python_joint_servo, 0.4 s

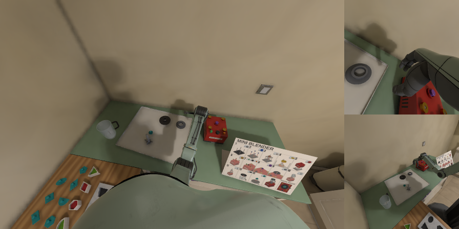R joints 50 26 86 1 -72 -1, 525 -505 145, 2 -3 -100, 65 -76 4, 64, tips 20 15 149, 31 98 150, 8 98 150, -13 48 80. Torso joints 766. Base. Head -29 49. Camera 98 -37 893, 57 -31 -76, -48 -88 0
arm.servo_j([0.879, 0.448, 1.495, 0.010, -1.261, -0.021])
arm.gripper.move(0.064)
arm.move_thumb(0.020, 0.015, 0.149)
arm.move_index(0.031, 0.098, 0.150)
arm.move_middle(0.008, 0.098, 0.150)
arm.move_ring(-0.013, 0.048, 0.080)
torso.move(0.766)
base.move(0.000, 0.000, 0.000)
head.move(-0.499, 0.861)

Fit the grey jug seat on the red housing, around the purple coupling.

arm.servo_j([0.731, 0.439, 1.440, -0.079, -1.218, 0.122])
arm.move_thumb(0.019, 0.015, 0.149)
arm.move_index(0.031, 0.097, 0.150)
arm.move_middle(0.008, 0.097, 0.150)
